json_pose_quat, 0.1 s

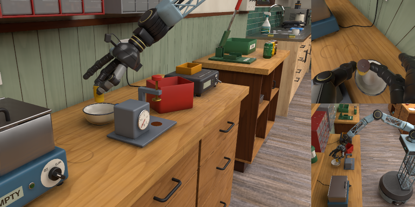R 998 148 143, 40 58 -71, 82 -57 0, 26, tips 0 -26 175, 30 94 176, 0 24 178, -30 95 176. Camera 357 835 402, 49 -81 -33, -85 -52 0
{"arm": {"position": [0.998, 0.148, 0.143], "rotation": [0.177, -0.817, -0.431, -0.339], "gripper": 0.026, "thumb": [0.000, -0.026, 0.175], "index": [0.030, 0.094, 0.176], "middle": [0.000, 0.024, 0.178], "ring": [-0.030, 0.095, 0.176]}}

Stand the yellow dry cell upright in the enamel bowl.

{"arm": {"position": [1.012, 0.122, 0.130], "rotation": [0.201, -0.783, -0.490, -0.325], "gripper": 0.012, "thumb": [0.000, -0.013, 0.171], "middle": [0.000, 0.003, 0.170], "ring": [-0.030, 0.094, 0.176]}}
